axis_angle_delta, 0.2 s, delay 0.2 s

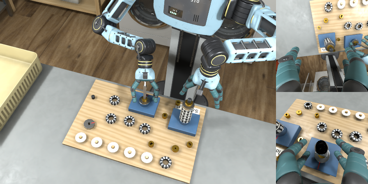R 458 -23 86, 59 29 -75, 44 -90 0, 73, tips 19 -46 132, 19 43 132, -19 42 133, -19 -41 133. L 469 203 263, 0 0 -100, 0 -100 0, 112, tips 19 66 131, 19 -66 131, -19 -66 131, -19 66 131. Camera 1116 266 1111, -53 -26 -81, -44 90 0

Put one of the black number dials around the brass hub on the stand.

right position: -2.8 -3.1 1.6; rotation: -0.01 0.01 1.00 4.1; gripper: 8.5; thumb: 0.0 -0.5 -0.2; index: 0.0 0.8 -0.2; middle: 0.0 0.9 -0.1; ring: 0.0 -0.9 -0.1
left position: 0.0 0.0 0.0; rotation: 0.82 -0.58 0.01 0.1
